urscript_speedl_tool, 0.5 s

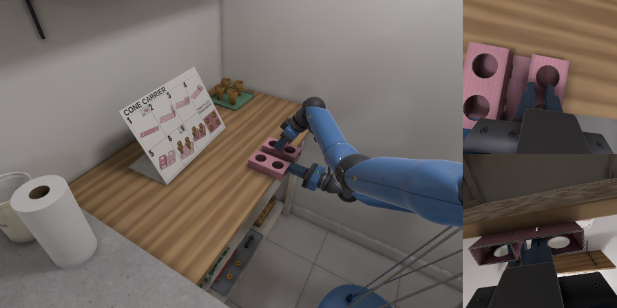R 219 709 783, -83 -1 56, -56 0 -83, 2. L 193 676 878, -38 89 25, 55 -1 84, 20. Base. Camera 1591, 0 64 77, 100 0 0

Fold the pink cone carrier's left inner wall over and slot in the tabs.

speedl(in_tool([0.003, -0.004, 0.000, 0.00, 0.00, 0.00]), a=5) # right
rq_move(255) # right
speedl(in_tool([0.000, -0.001, 0.000, 0.00, 0.00, 0.00]), a=5) # left
rq_move(201) # left
set_base([0.000, 0.000, 0.000])
